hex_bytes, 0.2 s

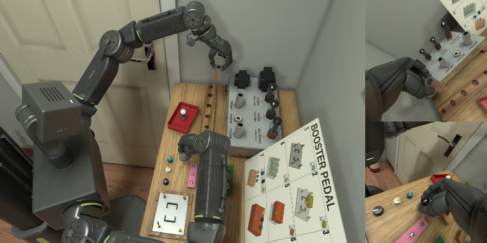R -22 754 459, -23 97 -9, -32 1 95, 14, tips 13 26 105, 20 53 105, 5 53 105, -8 34 48, -18 34 44. L 110 614 740, 0 100 0, -97 0 26, 19, tips 13 -21 104, 20 -53 106, 5 -51 105, -8 -36 47, -18 -35 43. Base. Camera 809, -3 78 62, 100 4 0

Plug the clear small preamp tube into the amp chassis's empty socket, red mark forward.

7CA8216797A180496FFFF800800800800800800800800800800800800800800800800800800800800800F62800800800800800800800800800800800800800800800800800800
